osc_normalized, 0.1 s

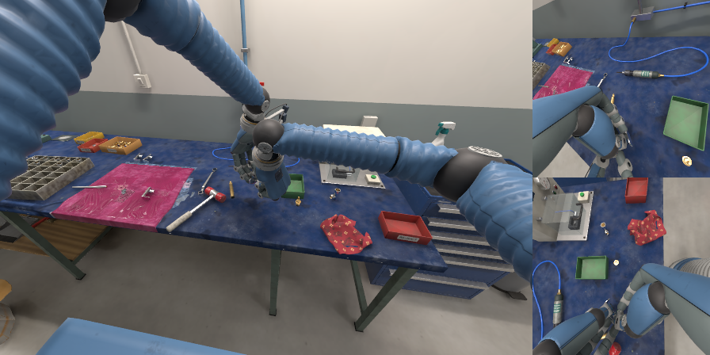R 707 138 180, 55 60 -59, -9 -65 -75, 2, tips 27 56 197, 29 96 200, 11 72 101, -19 69 90. L 757 148 171, -21 -31 -93, -54 -76 37, 3, tips 26 -63 195, 36 -91 199, 7 -93 199, -23 -94 194. Camera 110 15 641, 79 13 -59, 16 -99 0

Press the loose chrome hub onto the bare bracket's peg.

[0.007, 0.001, 0.000, 0.000, 0.000, 0.000, 0.99, 0.000, 0.000, 0.000, 0.000, 0.000, 0.000, 0.000, 0.000, 0.000, 0.000, 0.000, 0.000, 0.000, 0.000, 0.000, 0.000, 0.000, 0.000, 1.00, 0.000, 0.000, 0.000, 0.000, 0.000, 0.000, 0.000, 0.000, 0.000, 0.000, 0.000, 0.000]
